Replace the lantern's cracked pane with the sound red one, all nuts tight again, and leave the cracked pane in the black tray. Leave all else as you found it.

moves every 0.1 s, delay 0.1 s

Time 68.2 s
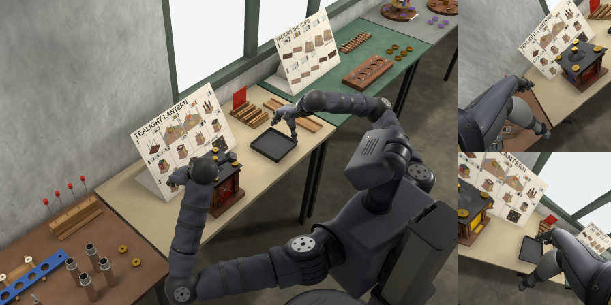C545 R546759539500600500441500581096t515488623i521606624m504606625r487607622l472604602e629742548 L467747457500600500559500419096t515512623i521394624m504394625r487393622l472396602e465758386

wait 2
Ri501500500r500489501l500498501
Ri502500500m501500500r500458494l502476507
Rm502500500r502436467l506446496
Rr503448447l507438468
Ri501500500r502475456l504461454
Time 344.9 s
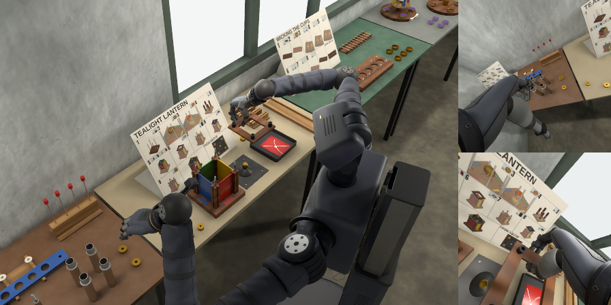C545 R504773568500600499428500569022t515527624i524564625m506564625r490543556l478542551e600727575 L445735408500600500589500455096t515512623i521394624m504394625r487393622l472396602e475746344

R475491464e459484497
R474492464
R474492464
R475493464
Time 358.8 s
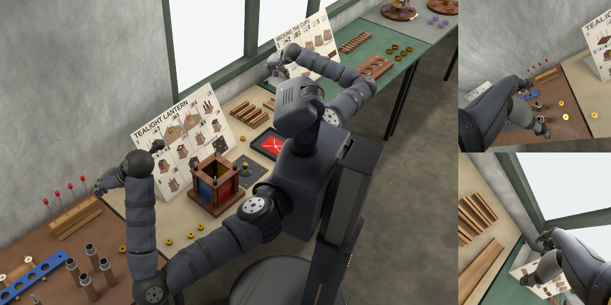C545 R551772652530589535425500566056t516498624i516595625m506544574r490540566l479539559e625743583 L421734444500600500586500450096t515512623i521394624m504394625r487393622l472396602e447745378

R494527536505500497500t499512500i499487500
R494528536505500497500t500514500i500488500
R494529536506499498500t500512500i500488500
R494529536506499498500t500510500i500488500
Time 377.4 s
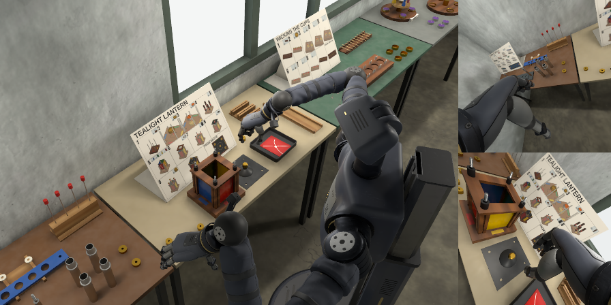C545 R516783552500600500401500515032t515515625i515581626m506543582r490540566l479539559e613734585 L472734391500600500597500474096t515512623i521394624m504394625r487393622l472396602e515745334

Rt500476498i505518499m499555536
Ri505511498m502544517
Rm503528503
Rm502512499
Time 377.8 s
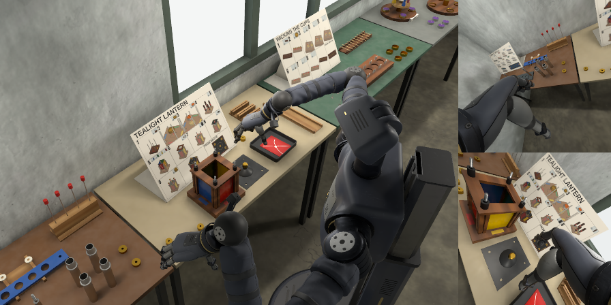C545 R516783552500600500401500515095t515489623i522603625m504594626r490540566l479539559e613734585 L472734391500600500597500474096t515512623i521394624m504394625r487393622l472396602e515745334

hold
Rt500505501i500498500m500500499
R499508498500497500500t500514502i500490501m500491500
R496518496500493500500t500516501i500489500m500488500
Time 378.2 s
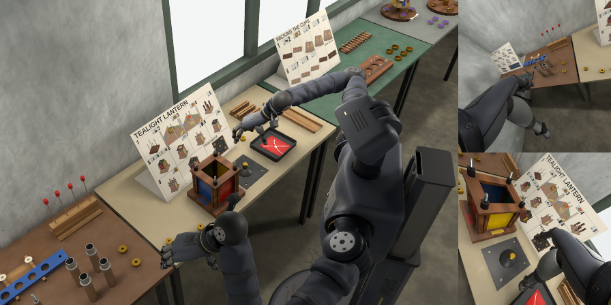C545 R516783552500600500401500515096t515490624i523602626m506605625r490540566l479539559e613734585 L472734391500600500597500474096t515512623i521394624m504394625r487393622l472396602e515745334

R493530493500489500500t500513500m500488500
R492539491500486500500t500510500i501492499m500488500
R493538492500486500500t500513500i501488500m500488500
R494530493500488500500t500513500i500487500m500488500e486498501 Le500500499
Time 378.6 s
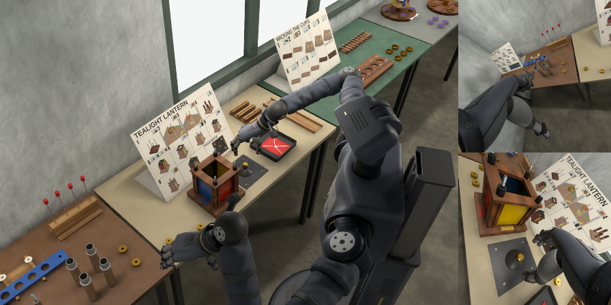C545 R513797549500600500400500497067t515507625i524589625m506589625r490540566l479539559e610735585 L472734391500600500597500474096t515512623i521394624m504394625r487393622l472396602e515745334

R497518496500493500500t500505500i500488500m500488500
R499506499t500503500i500495500m500495500
Rt500502500i500495500m500495500
hold
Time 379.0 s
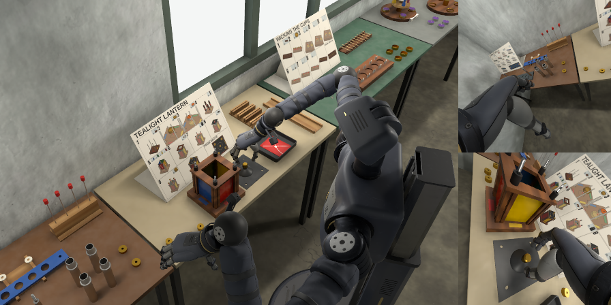C545 R512804548501600500401501488046t515516625i524577625m506577625r490540566l479539559e605734586 L472734391500600500597500474096t515512623i521394624m504394625r487393622l472396602e515745334

Rt500501500i500498500m500498500
R500501500t500502500i500497500m500497500
R500507500t500505500i500495500m500495500
R499514500m500495500
R499517501t500505500i500495500m500495500
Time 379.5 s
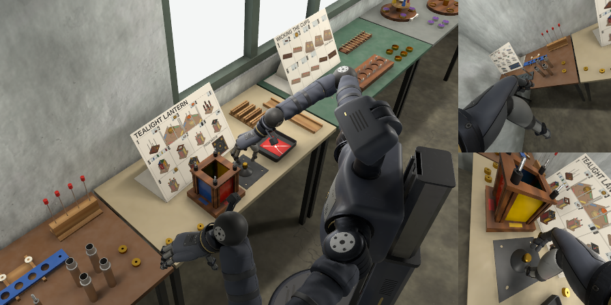C545 R512805547500600500401500489038t515520625i524572625m506573625r490540566l479539559e605734586 L472734391500600500597500474096t515512623i521394624m504394625r487393622l472396602e515745334

R500517501t500505500i500495500m500495500
R501510500t500505500i500495500m500495500
Rt500505500i500495500m500495500
R500500500t500505500i500495500m500495500
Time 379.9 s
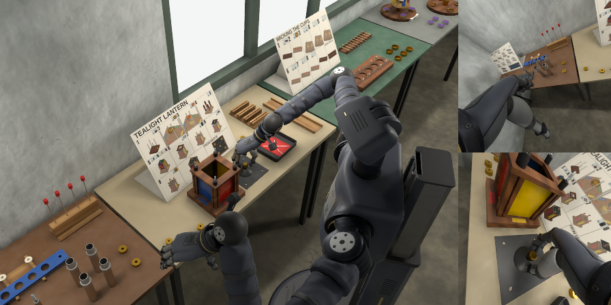C545 R512811548501600500401501489026t515526625i524566625m506566625r490540566l479539559e603735586 L472734391500600500597500474096t515512623i521394624m504394625r487393622l472396602e515745334

Rt500505500i500495500m500495500
Rt500505500i500499500m500495500
R501500500500499500500t500503500i500501500m500495500
Rt500506498i499496499m500498499
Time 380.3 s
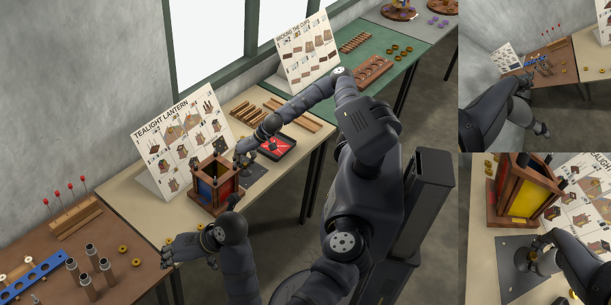C545 R512811548500600500401500489017t515530625i524562626m506561626r490540566l479539559e603735586 L472734391500600500597500474096t515512623i521394624m504394625r487393622l472396602e515745334

Rt501516495i498490497m500493496r500500498l500500498
Rt502521492i498487496m499490495r500500497l501500497
R500500500
Rr500500497l501501497
